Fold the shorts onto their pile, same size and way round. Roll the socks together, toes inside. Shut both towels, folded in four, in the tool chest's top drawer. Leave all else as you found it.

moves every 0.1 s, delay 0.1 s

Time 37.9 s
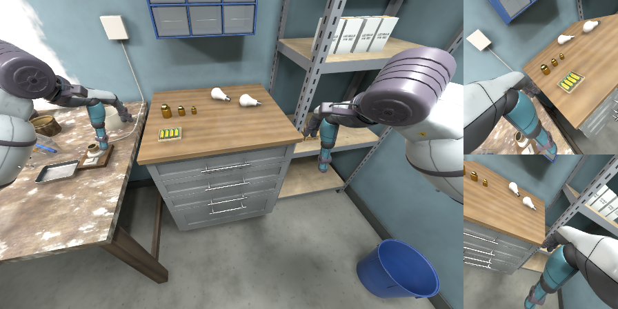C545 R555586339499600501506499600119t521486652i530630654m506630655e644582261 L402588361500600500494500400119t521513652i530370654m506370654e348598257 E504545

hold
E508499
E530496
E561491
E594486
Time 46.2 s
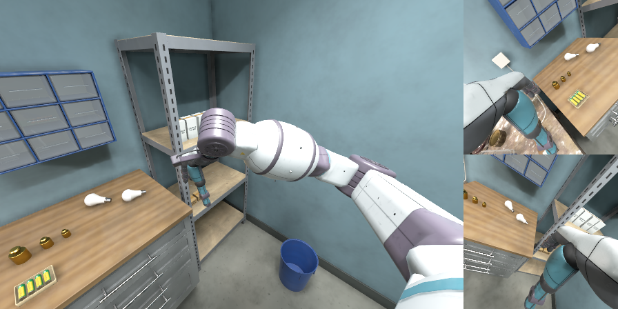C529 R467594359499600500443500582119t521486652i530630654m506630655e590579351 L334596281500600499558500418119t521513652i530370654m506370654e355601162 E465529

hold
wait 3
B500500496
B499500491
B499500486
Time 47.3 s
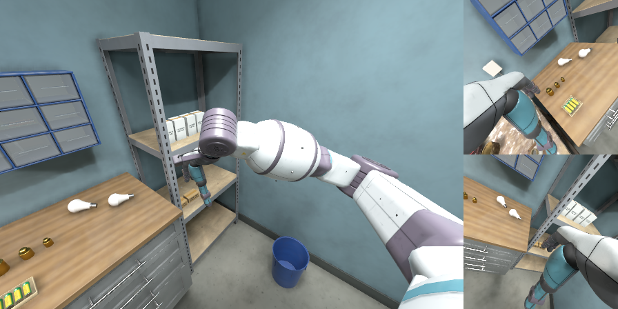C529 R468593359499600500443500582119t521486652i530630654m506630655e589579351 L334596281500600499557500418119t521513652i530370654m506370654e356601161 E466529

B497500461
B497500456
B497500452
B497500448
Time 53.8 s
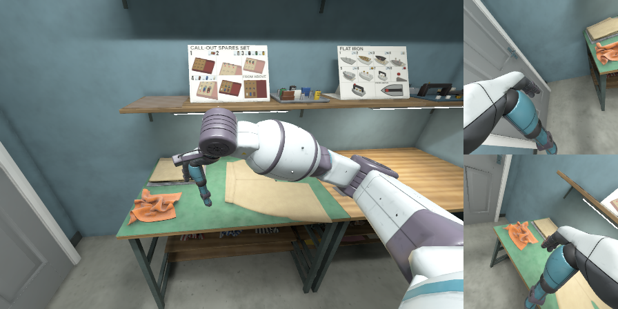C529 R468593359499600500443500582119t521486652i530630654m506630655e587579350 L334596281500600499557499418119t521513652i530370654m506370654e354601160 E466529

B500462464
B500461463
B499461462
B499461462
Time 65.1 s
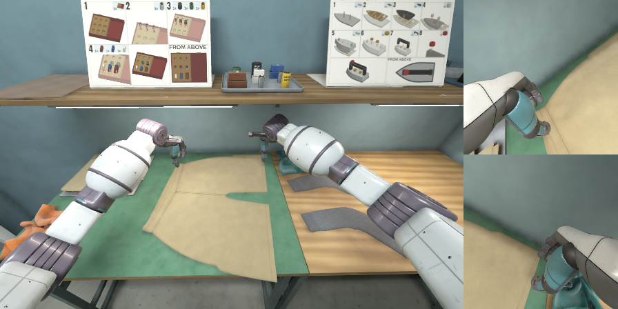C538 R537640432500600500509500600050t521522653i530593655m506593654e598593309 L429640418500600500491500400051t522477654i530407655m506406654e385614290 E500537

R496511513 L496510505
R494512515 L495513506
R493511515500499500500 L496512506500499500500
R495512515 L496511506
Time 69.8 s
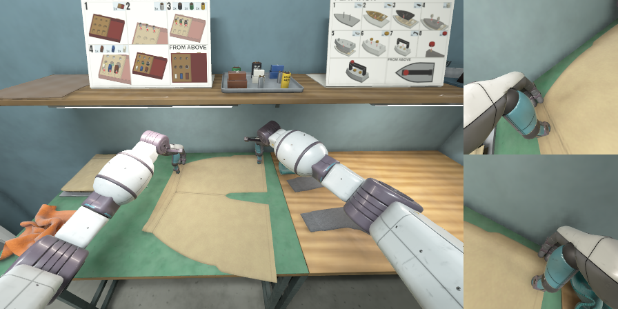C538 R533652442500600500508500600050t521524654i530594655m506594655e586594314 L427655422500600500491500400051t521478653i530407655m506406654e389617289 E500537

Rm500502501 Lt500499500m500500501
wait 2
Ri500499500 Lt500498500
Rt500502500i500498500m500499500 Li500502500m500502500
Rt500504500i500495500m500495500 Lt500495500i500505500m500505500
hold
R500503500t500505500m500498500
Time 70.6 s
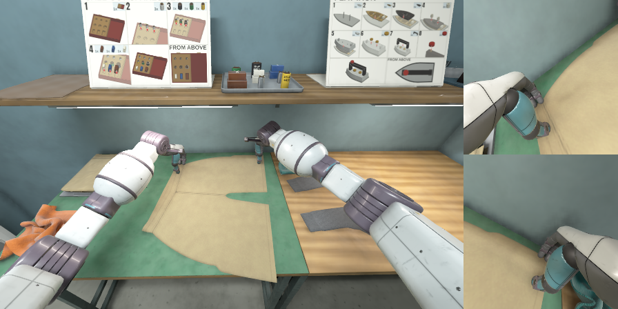C538 R533652442500600501508499600046t521525653i530591655m506591655e586594314 L427655422500600500491500400047t521477653i530410655m506409655e389618289 E500537

Rt501515497i500490498m500495498 L499504500t500499500i500501500m500501500
Rt502525495i500484497m500492498 Lt501489499i500507499m500504499
Rt502521495i500486497m500492498 Lt501480496i500513497m500507498
Rt501510498i500492499 Lt502475495i500515496m500509497
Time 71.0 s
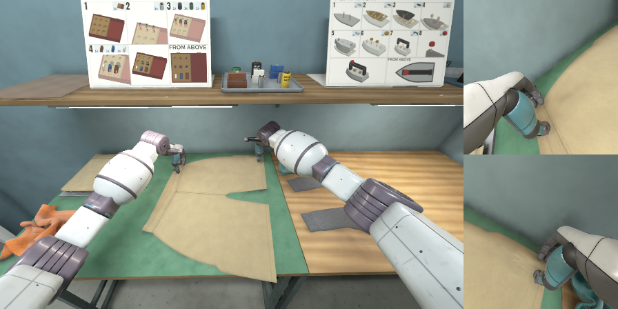C538 R533652442500600500508500600021t523542650i530580653m506586653e586594314 L426655422500600500491500400042t521474653i530414654m506411655e388618289 E500537

Rt499500501i500498500m500496501 Lt501483496i500511497m500508498
Rt499495502i500501501m500499501 L500502500t500496500i500504500m500504500
Rm500498501 Lt499499501i500502501m500504501
Rt499496502 Lt500497500i500503500m500504500
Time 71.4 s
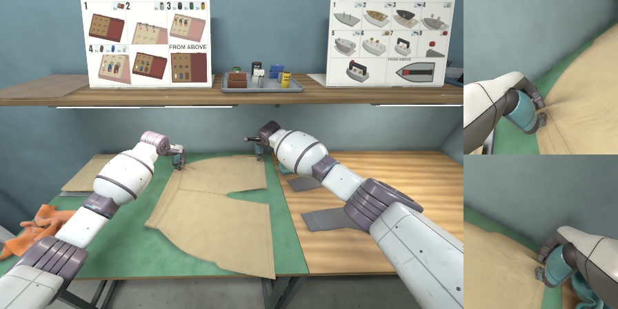C538 R533652442499600500508500600016t523544651i530577653m506582653e586594313 L427655421500600500491500400015t523457650i530425652m506418653e389618289 E500537

Rt499496502i500501501 Lt500498500i500503500m500505500
Rt499496502i500501501 Lt499500501i500501501
Rt499500500i500499500m500498500 Lt499499500i500502500m500504500
Rt501508498i500494499m500495500 Lt500492498i500507499m500506499
Rt501514495i500490497m500493498 Lm500506499
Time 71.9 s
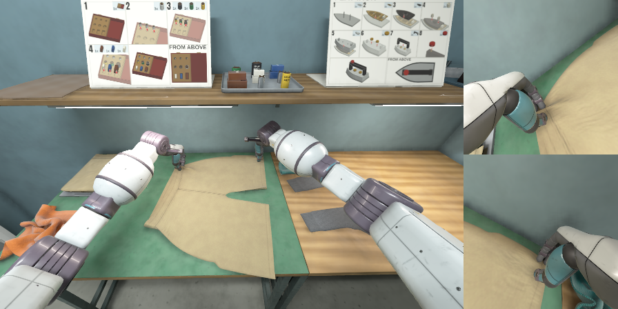C538 R533652442499600500508500600018t522541652i530578654m506580654e586594313 L427655422500600500491500400011t523456651i530428653m506422654e389618289 E500537

Rt501513496 Lt500495499i500504499
Rt501512496i500490497m500495498 Lt500495499i500504499m500505499
Rt501512496i500491497m500496499 Lt501486495i500509497m500507498
Rt501512496m500496500 Lt501484494i500511496m500507498
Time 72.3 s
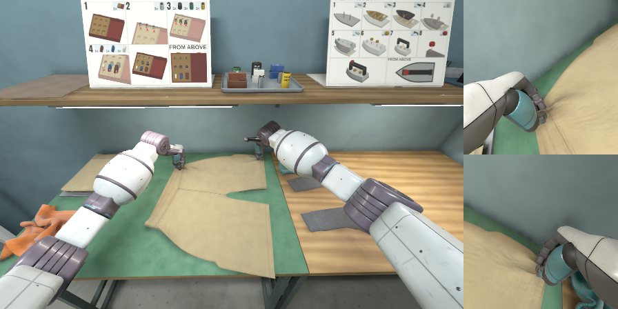C538 R533652442499600500508500600000t523552649i530570652m506573651e586594314 L427655422500600500491500400002t523452650i530431653m506428653e389618289 E500537

Rt501513495i499491497m500496499 Lt501484494i499512496m500506498
Rt501513495i499490497m500497500 Lt501484494m500505499
Rt501513495i499489497m500497500 Lt501483494i499513496m500505499
Rt501513495m500497500 Lt501482494i500513495m500505499
Rt501513495i500488496 L499502501t502481493i500514495m501506498
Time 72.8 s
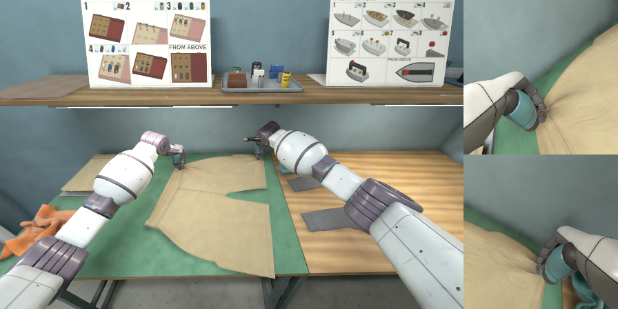C538 R533652442499600500508500600000t523554649i530570652m506569651e586594314 L427655422500600500491500400000t523452651i529432653m506431652e389618289 E500537

Rt502513495i500487495m500497499 Lt502480493i500515494
Rm500497499 Li499515494
Rt502511496i499488496 Li499515494m500506498
Lt501480492
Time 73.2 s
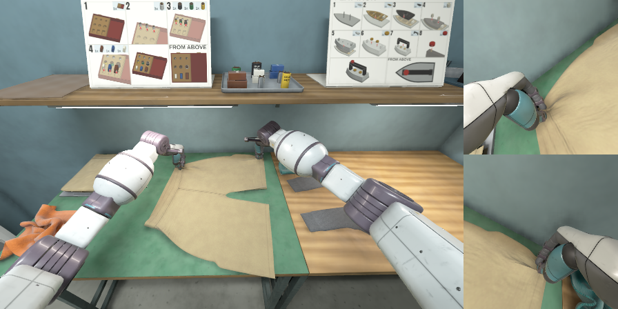C538 R533652442499600500508500600000t521557648i530568653m506566651e586594313 L426655422500600500491500400000t523451651i530432654m507432653e389618289 E500537

Ri499487495 Li499516494
Rt503513495i499486495m500497500 Lt501479492
Li499516494
Li499517493m500506497
Rt503514494i499485494m501497498 Lt502478491m500507497
Rm501496498
hold
Ri500485494m500497499
Rt504515494
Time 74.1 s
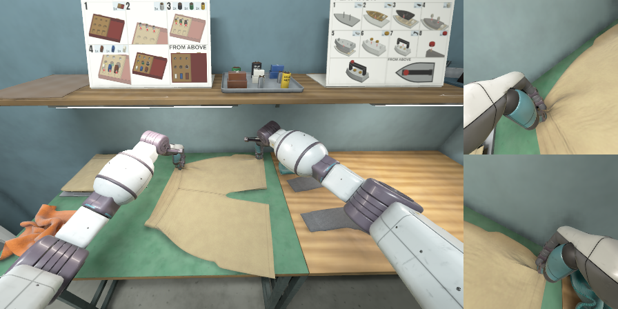C538 R533652442499600500508500600000t520557649i529568654m506565652e586594314 L427655422500600500491500400000t523452652i530432654m506434653e389618289 E500537

R501501500 L499501499
R500495499 L499495498
R500488497 L499488497
R500482496m500496499 L499482496
R500481495 L500481495
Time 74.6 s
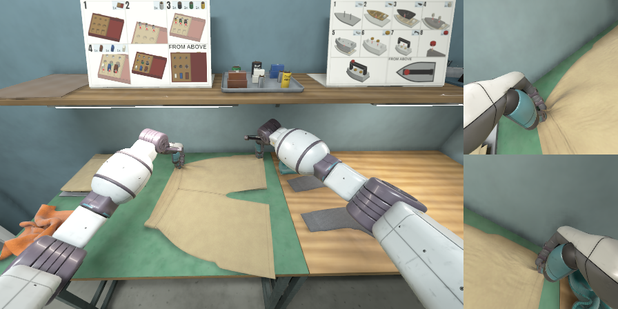C538 R533649441499600500508500600000t521557649i530568654m506565652e587593313 L426651420500600500491500400000t523452652i530432654m506434653e388617288 E500537

R499482492e507499498 L500484493
R498483489t501492504i500499501m500501502 L499487491
R499484487t501494504i500497501m500500502 L499487490
R499483487i500496500 L499487491
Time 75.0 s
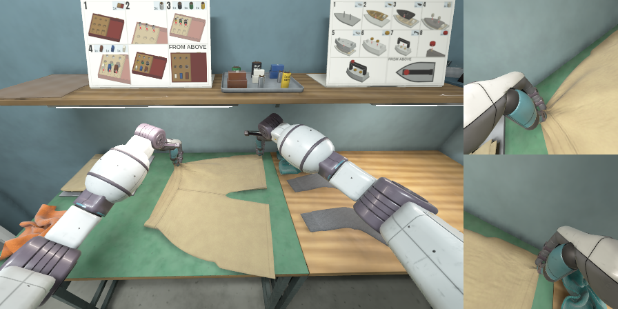C538 R533641437500600500508500600000t521555651i530568655m506565654e591592312 L426645417500600500492500400000t523452652i530432654m506434653e385616288 E500537

R498483487t501505498i500493497m500497499 L499487491
R499485488t501509497i500492497m500496498 L499488491
R500491493t501503499i500497499m500499499 L499493495
hold
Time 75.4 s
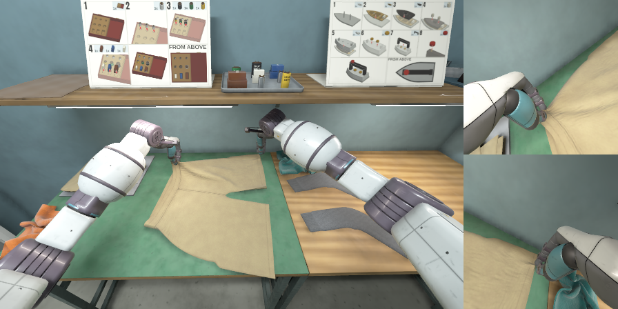C538 R532634432500600500508500600000t521552652i530566654m505563654e596590310 L426639414500600500492500400000t523452652i530432654m506435653e382615286 E500537

R500501501
hold
hold
Rt501502499
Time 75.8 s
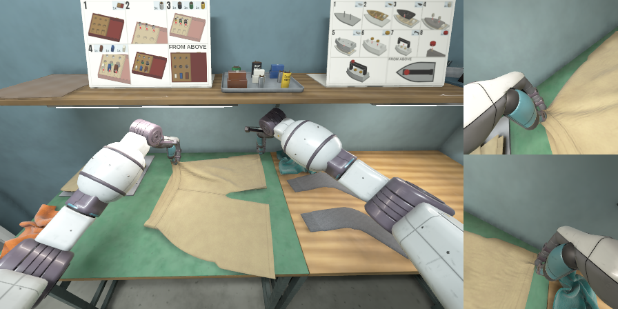C538 R532634431500600500508500600000t521552653i530566655m506564654e597590310 L426639413500600500492500400000t523452652i530432654m506435653e382615286 E500537

R499502501t500497500i500502500m500504501
R498504503t500481502i500512501m500520503
R498506504t501471502i501532502m500534502
R498505503t501469501i499532500m500536500
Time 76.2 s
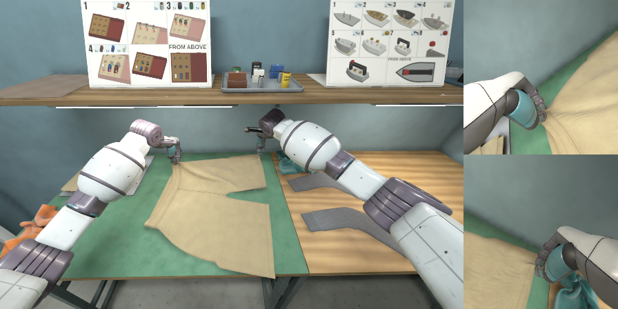C538 R532635432499600500508500600011t521542654i530572655m505575656e596590311 L426639414500600500492500400000t523452652i530432654m506435653e382615286 E500537

R498505503t500475499i499522499m500523498
R499505503501499500500t500485499i499512498
R499505503
R499506503
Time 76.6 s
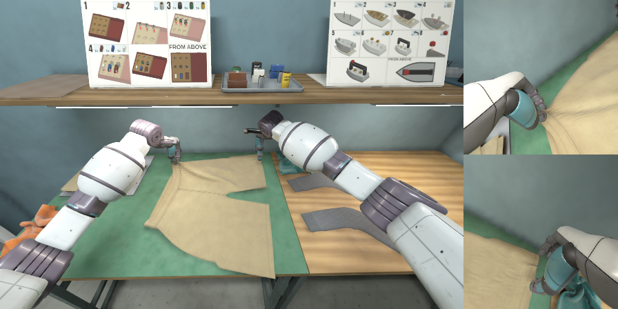C538 R531638434500600501507500600071t521512654i530603655m505604654e594591311 L426639414500600500492500400000t523452652i530432654m506435653e382615286 E500537

R498506504
R498505504
R498505503
R498505503
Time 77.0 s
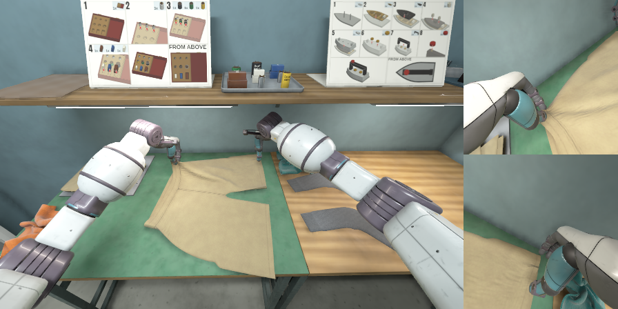C538 R531640435499600500507500600072t521511654i530604655m505604654e593591312 L426639413500600500492500400000t523452652i530432654m506435653e382615286 E500537

R498505503
R498505503501500499500
R498505503
R498505503
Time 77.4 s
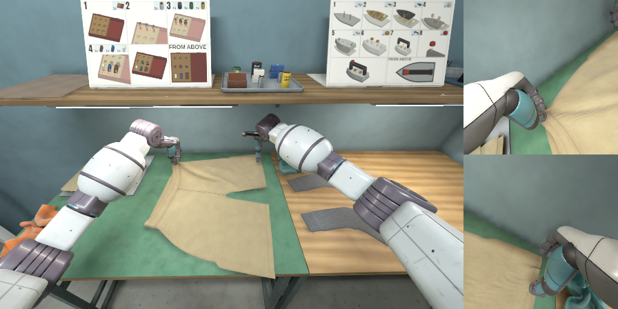C538 R530642437500600501507499600072t521511654i530604655m505604654e591592312 L426639414500600500492500400000t523452652i530432654m506435653e382615286 E500537

R499505504
R499505504500499500500
R498505503
R497505503
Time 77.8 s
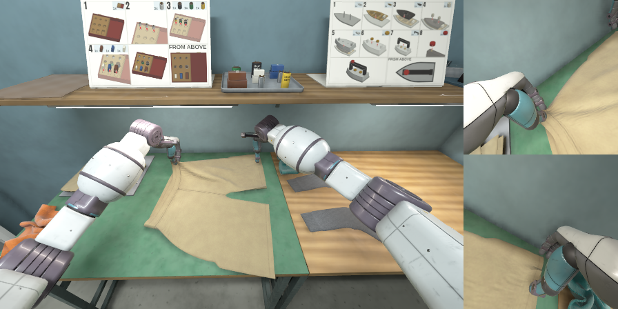C538 R529644438500600501507499600072t521511654i530604655m505604654e589592313 L426639413500600500492500400000t523452652i530432654m506435653e382615286 E500537

R498506502501500500500
R500507501
R501508500
R500508500
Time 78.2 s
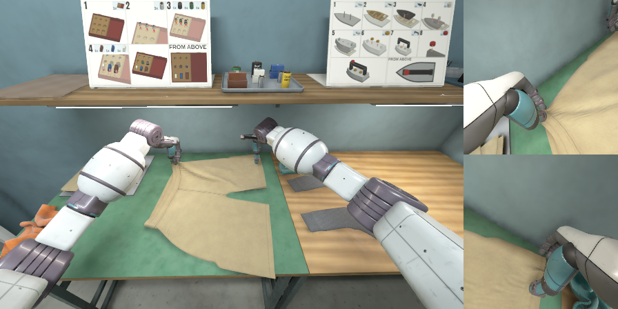C538 R529647439500600502507498600072t521511654i530604655m505604654e588593313 L426639414500600500492500400000t523452652i530432654m506435653e382615286 E500537

R500508499
R500508499
R500506500
R500505500
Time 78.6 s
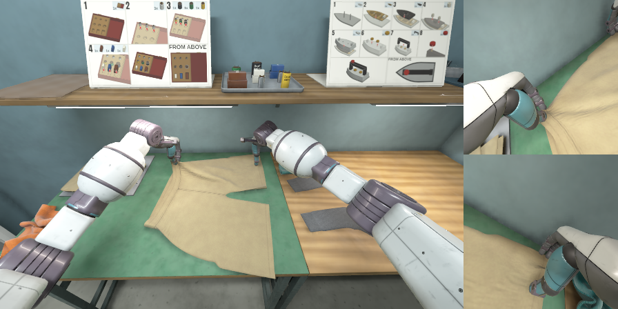C538 R529650439500600502507498600072t521511654i530604655m505604654e587594313 L426639413500600500492500400000t523452652i530432654m506435653e382615286 E500537

R500504500
R500504500
R500502500
hold
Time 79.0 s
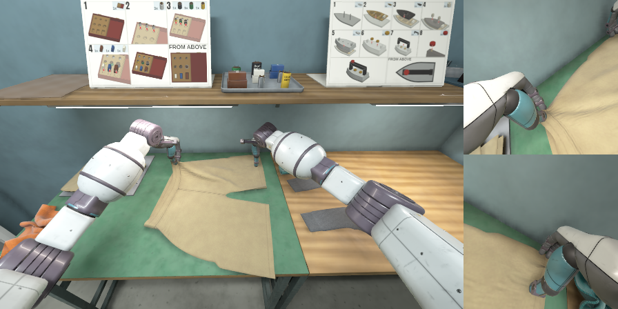C538 R529652439500600502507498600072t521511654i530604655m505604654e587595312 L426639414500600500492500400000t523452652i530432654m506435653e382615286 E500537

hold
Rt500503499i500498500m500498500
Rt500506500i500495500m500495500
hold
Rt500502500i500499500m501500500
Rt501512499i500494500m500497500
Rt501522497i500487499m500494499
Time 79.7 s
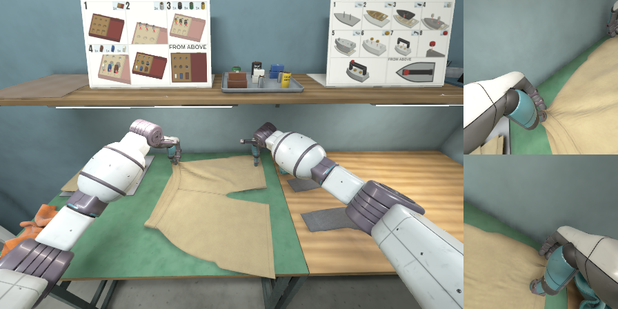C538 R529652439500600502507498600065t521515653i530600655m506600654e587595313 L426639414500600500492500400000t523452652i530432654m506435653e382615286 E500537

Rt501526496i500484498m500491499
Rt501517497m500491499
Rt500506499i500494499m500493499
Rt500498501i500499500m500495500
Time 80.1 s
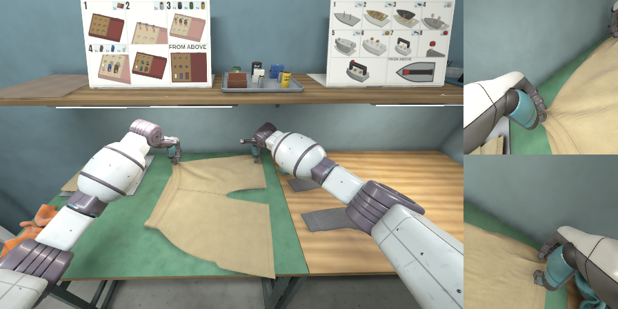C538 R529652439500600502507498600028t523540650i530584653m506591653e587595312 L426639413500600500492500400000t523452652i530432654m506435653e382615286 E500537

R500500500t499495502i500500501
Rt499494502i500501501
Ri500501501m500499501
Rt500496501i500502501
Rt500495501i500503501m500500501
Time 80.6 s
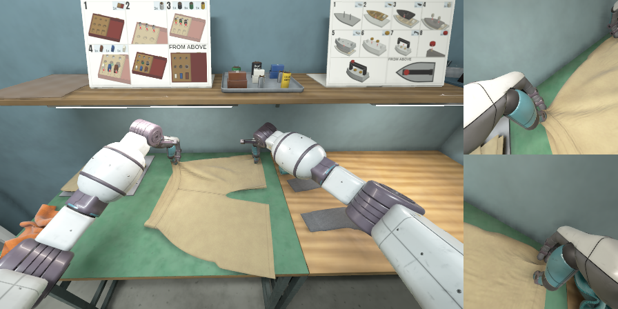C538 R529652439500600502507498600033t522534652i530586654m506588654e587595312 L426639414500600500492500400000t523452652i530432654m506435653e382615286 E500537

Rt500494501i500503500
Rt500499501i500498500m500498500
Rt500498501i500499500m500499500
Rt500509498i500493499m500497499
Rt501520495i500487497m500494498
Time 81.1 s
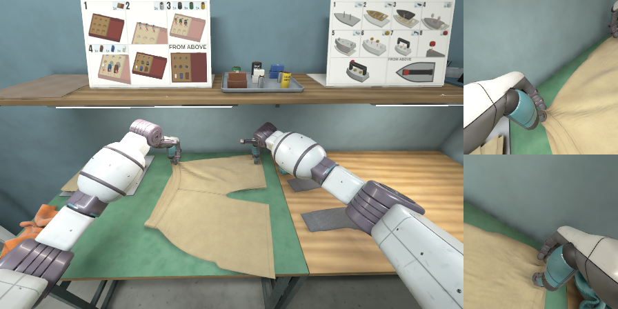C538 R529652439500600502507498600035t522531653i530586655m506587654e587595312 L426639414500600500492500400000t523452652i530432654m506435653e382615286 E500537

Rt502524493i500485496m500492498
Rt502516495
Rt500504500i500496500
Rt499495503i500502502m500500501
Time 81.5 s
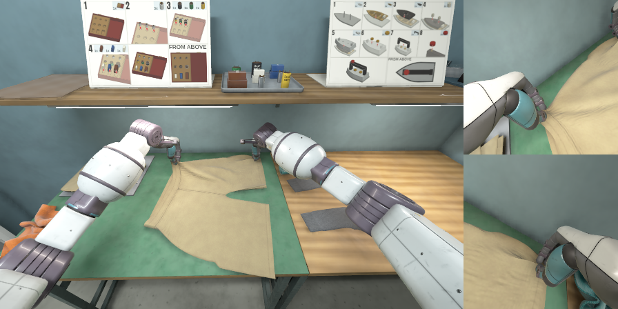C538 R529652439500600502507498600003t523552647i530572651m506579652e587595312 L426639413500600500492500400000t523452652i530432654m506435653e382615286 E500537

Rt499493503i500503501
Rt499493503i500503501m500499501
Rt499494502i500502501m500499501
Rt500495502i500502502
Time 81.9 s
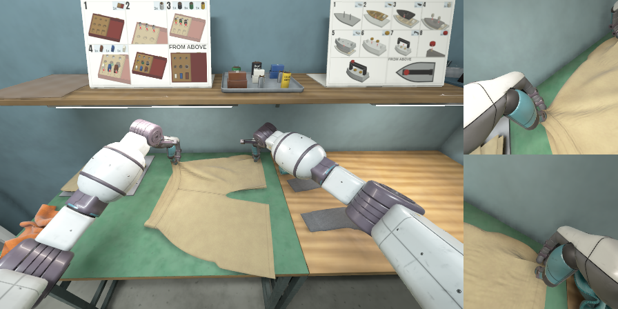C538 R529652439500600502507498600011t522545651i530575653m506579653e587595312 L426639414500600500492500400000t523452652i530432654m506435653e382615286 E500537

Rt500497501i500501501
Rt500498501
R500500499
Rt500498500
Rt500499500
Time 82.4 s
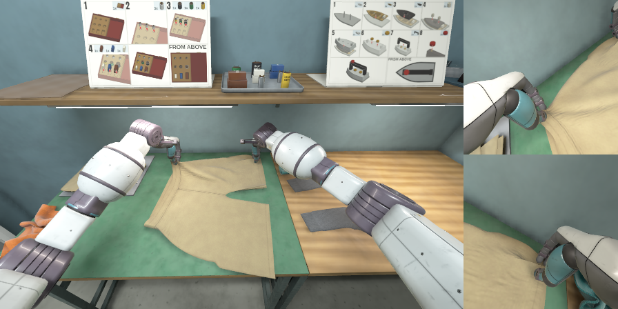C538 R529652439500600502507498600015t522542653i530576654m506578654e587595312 L426639414500600500492500400000t523452652i530432654m506435653e382615286 E500537

R500500500i500501500
hold
Rt500502500i500498500m500499500
Rt501511497i500493498m500496499
Rt502520494i500487496m500493498
Rt502523492i500485495m500492497
hold
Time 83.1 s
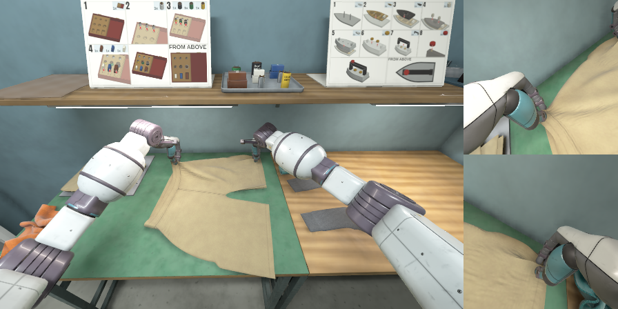C538 R529652439500600502507498600003t522550650i530570653m506575653e587595312 L426639414500600500492500400000t523452652i530432654m506435653e382615286 E500537

Rt502514495m500496499
Rt502515494i499487495m501496499
Rt502515494i499486495
Rt502516494m500496499
Ri499485495m500496499
Rt502517493
Ri499484494m500495499
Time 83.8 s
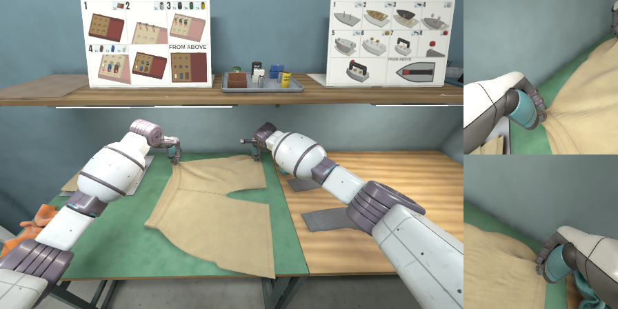C538 R529652439500600502507498600000t522553650i530571654m506570652e587595312 L426639414500600500492500400000t523452652i530432654m506435653e382615286 E500537

Rt502518493
hold
Ri500483494m501495498
hold
Rt503518492
Rt503517493i498483493m500495498
hold
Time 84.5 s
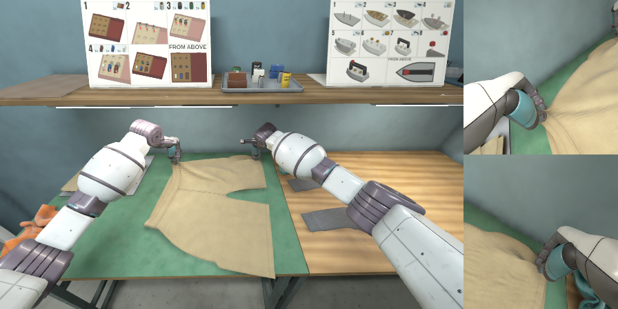C538 R529652439500600502507498600000t521558649i531567654m506566652e587595312 L426639414500600500492500400000t523452652i530432654m506435653e382615286 E500537

hold
Ri499485494
R500496500
R501490499
R501485498t504515494
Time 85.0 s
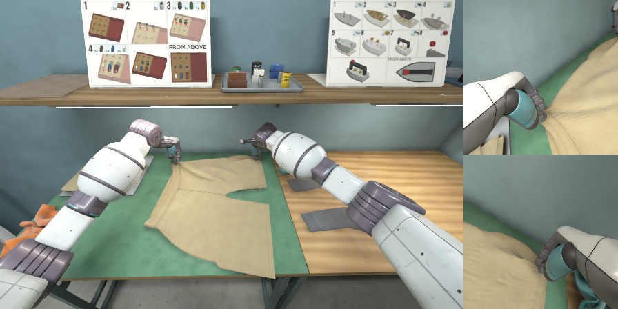C538 R529652439500600502507498600000t520558649i529568654m506566652e587595312 L426639413500600500492500400000t523452652i530432654m506435653e382615286 E500537

R501483497
R500483496m500496499e505498499
R500484493499500500500t502492504i501499501m500502503
R502484490t502494504i501497501m500499503
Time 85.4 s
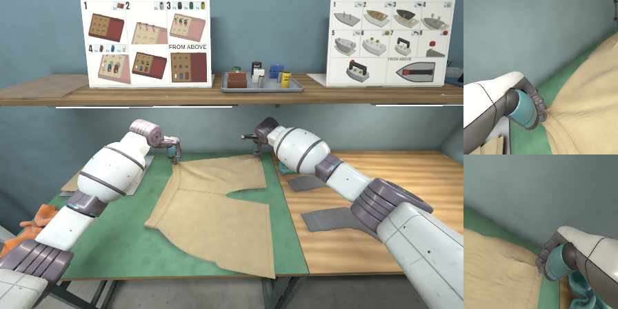C538 R529644438500600502506498600000t520558649i529568654m506566652e590593312 L426639414500600500492500400000t523452652i530432654m506435653e382615286 E500537

R502482490499500500500t502493503i500498500m500502502
R502483489t502508497i499491496m500496498
R501484490t501505499i499495498m500497499
R501489494499500500500t501503499i500497499m500498499
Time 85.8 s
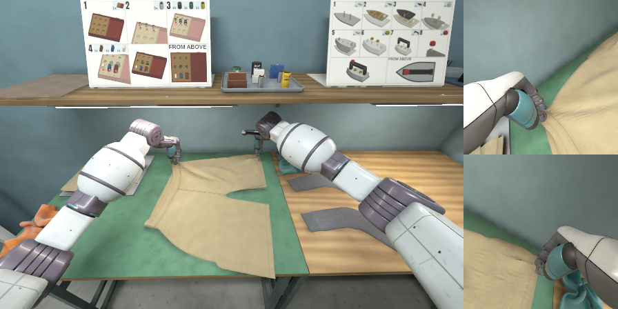C538 R530637433500600501507499600000t521552653i530566655m506566654e594591311 L426639413500600500491500400000t523452652i530432654m506435653e382615286 E500537

hold
hold
R500502502
R500504503t501496501i500503500m500506501
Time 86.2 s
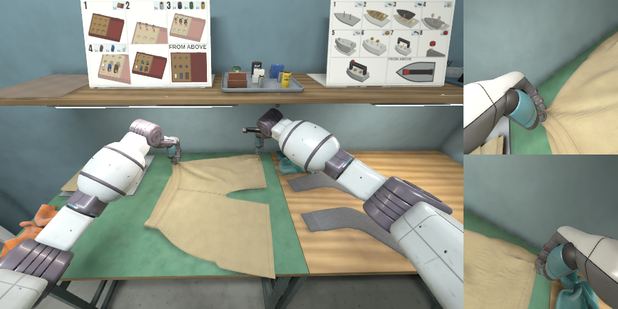C538 R530634431500600500507499600000t520552652i530566655m506565654e596590311 L426639413500600500492500400000t523452652i530432654m506435653e382615286 E500537

R499505503t501478503i500516502m500517502
R499505503501499500500t501466502i501536501m500538501
R499504504t501465500i500531500m500532500
R500504504t500472498
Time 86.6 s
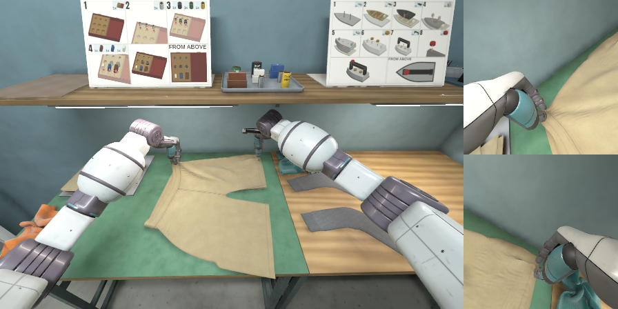C538 R530636433500600501506499600027t521535655i530582656m505582656e595590311 L426639413500600500492500400000t523452652i530432654m506435653e382615286 E500537

R499504503t500485498i499512498m500511499
R499505503t500494499
R499505504
R500504504
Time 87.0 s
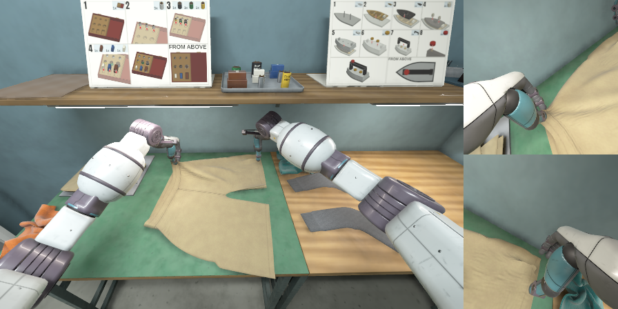C538 R529638434500600501506499600076t521509653i530606655m505606654e593591312 L426639413500600500492500400000t523452652i530432654m506435653e382615286 E500537

R499504503501499500500
R499504503
R499505503
R499505504
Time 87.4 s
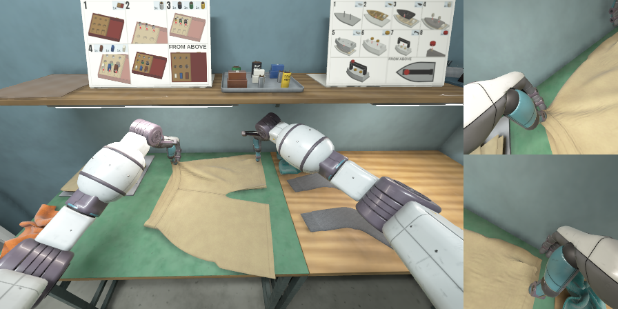C538 R529640436500600502505498600078t521509653i530607654m505607654e592591312 L426639413500600500492500400000t523452652i530432654m506435653e382615286 E500537

R499505504
R500504504500499500500
R499504503
R499504503
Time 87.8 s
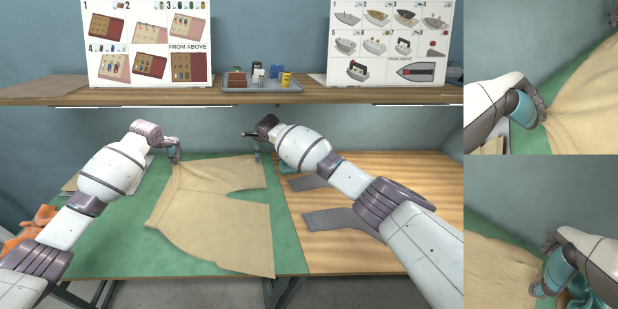C538 R529642437500600502504498600078t521509653i530607654m505607654e590591313 L426639413500600500492500400000t523452652i530432654m506435653e382615286 E500537

R500505503501500500500
R500505504
R499505503
R498504503500499500500
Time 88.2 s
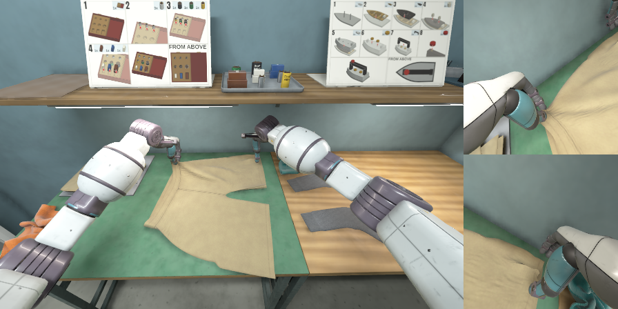C538 R529644439500600502504498600078t521509653i530607654m505607654e589592313 L426639413500600500492500400000t523452652i530432654m506435653e382615286 E500537

R499506502
R500507501
R500508500
R500508500
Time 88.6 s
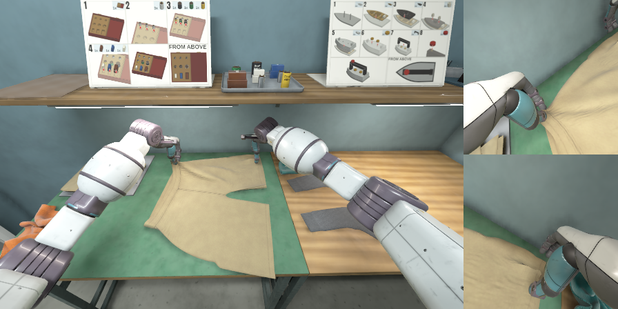C538 R528647440500600502503498600078t521509653i530607654m505607654e587593313 L426639413500600500492500400000t523452652i530432654m506435653e382615286 E500537

R500508500
R501508499
R501506499
R500505500
